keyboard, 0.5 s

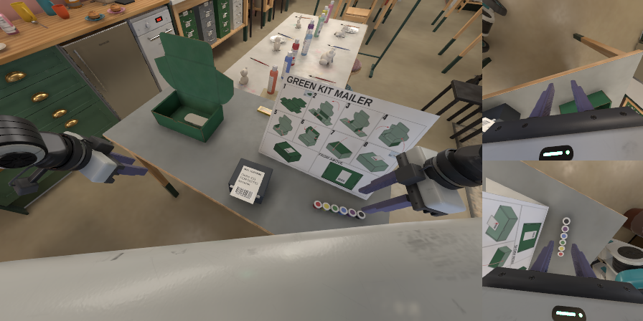R 347 430 150, -16 99 4, -24 0 -97, 45. L -319 419 250, 7 92 39, -83 -17 54, 44. Base. Head -5 57. Camera 548, 0 84 54, 100 0 0

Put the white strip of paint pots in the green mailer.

R> d2 f75 s4
